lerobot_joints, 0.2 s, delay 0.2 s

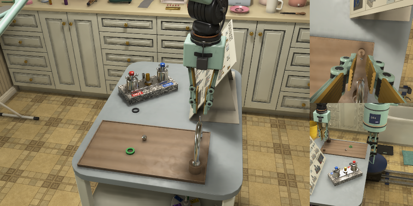R joints 29 49 96 1 34 -28, 754 -395 146, 0 0 -100, -2 -100 0, 22. Torso joints 290. Base. Camera -140 -466 765, 80 21 -56, 23 -97 -3
{"j1.pos": 28.7, "j2.pos": 49.3, "j3.pos": 96.4, "j4.pos": 0.5, "j5.pos": 34.3, "j6.pos": -28.2, "grip.pos": 12, "t1.pos": 290.0, "forward.pos": 0.0, "left.pos": 0.0, "turn_left.pos": 0.0}

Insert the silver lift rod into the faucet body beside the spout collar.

{"j1.pos": 28.5, "j2.pos": 52.5, "j3.pos": 96.1, "j4.pos": -0.3, "j5.pos": 31.6, "j6.pos": -27.8, "grip.pos": 12, "t1.pos": 289.9, "forward.pos": 0.1, "left.pos": 0.0, "turn_left.pos": 0.0}
